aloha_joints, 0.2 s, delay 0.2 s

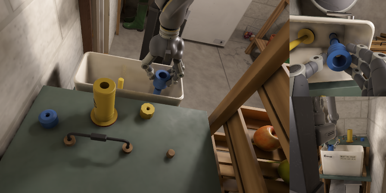R joints -14 40 -3 126 27 19 -131, 456 112 917, -3 12 -99, -28 95 12, 52, tips 0 -36 176, 30 27 177, 0 39 178, -30 27 177. Torso joints 908. Camera 980 145 1392, -64 -9 -76, -34 92 17
[-0.236, 0.700, -0.046, 2.201, 0.473, 0.335, -2.282, 0.34, 0.000, -0.036, 0.176, 0.030, 0.027, 0.177, 0.000, 0.039, 0.178, -0.030, 0.027, 0.177, 0.908]

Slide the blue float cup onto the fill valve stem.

[-0.214, 0.734, -0.024, 2.191, 0.486, 0.303, -2.287, 0.24, 0.000, -0.028, 0.174, 0.030, 0.027, 0.176, 0.000, 0.026, 0.176, -0.030, 0.027, 0.176, 0.908]
